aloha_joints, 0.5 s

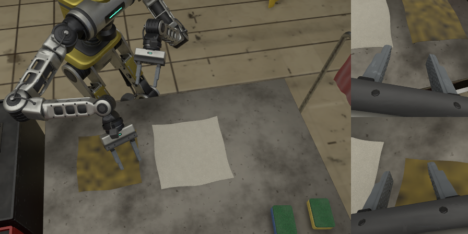R joints 57 78 -53 115 -134 75 63, 503 -426 952, 64 -30 -71, -43 -90 0, 55. L joints 48 -2 -49 118 -142 84 14, 378 -159 1014, 35 -77 -53, -91 -41 -1, 55. Torso joints 346. Camera 886 -750 1986, -29 46 -84, 83 56 2
[0.845, -0.038, -0.852, 2.051, -2.477, 1.464, 0.241, 0.50, 0.999, 1.353, -0.931, 2.002, -2.334, 1.301, 1.099, 0.50, 0.346]

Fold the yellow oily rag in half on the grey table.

[1.066, -0.218, -1.116, 1.610, -2.435, 1.337, 0.380, 0.40, 1.000, 1.355, -0.929, 2.002, -2.330, 1.299, 1.092, 0.40, 0.345]
